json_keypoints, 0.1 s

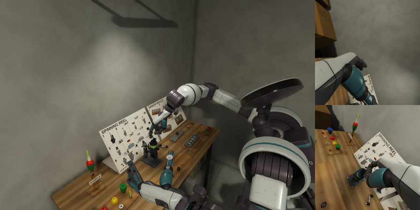R 666 141 219, -13 -12 -98, 86 47 -17, 0, tips 44 96 117, 40 136 149, 7 49 80. L 450 531 409, 68 -72 12, -72 -65 24, 119, tips 21 14 152, 30 -130 154, 6 -130 154. Base. Camera 170 866 817, 54 -73 -41, -81 -58 -3
{"right": {"points": [681.3, 155.7, 336.8, 657.3, 136.1, 220.4, 674.6, 145.6, 217.0], "thumb": [44.4, 96.1, 116.9], "index": [39.9, 136.4, 149.3], "middle": [7.4, 49.4, 80.5]}, "left": {"points": [368.1, 616.9, 394.2, 400.0, 485.6, 425.4, 500.5, 575.8, 392.5], "thumb": [21.5, 13.6, 151.9], "index": [29.9, -129.7, 153.6], "middle": [5.8, -130.2, 154.5]}, "base": [0.0, 0.0, 0.000]}

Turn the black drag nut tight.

{"right": {"points": [680.9, 154.8, 329.8, 656.9, 135.2, 213.4, 674.2, 144.6, 210.0], "thumb": [44.3, 96.1, 116.8], "index": [40.2, 136.4, 149.6], "middle": [7.5, 49.4, 81.0]}, "left": {"points": [368.2, 616.9, 394.0, 400.2, 485.6, 425.3, 500.7, 575.8, 392.4], "thumb": [21.3, 13.5, 151.9], "index": [29.9, -129.5, 153.6], "middle": [5.8, -130.1, 154.5]}}
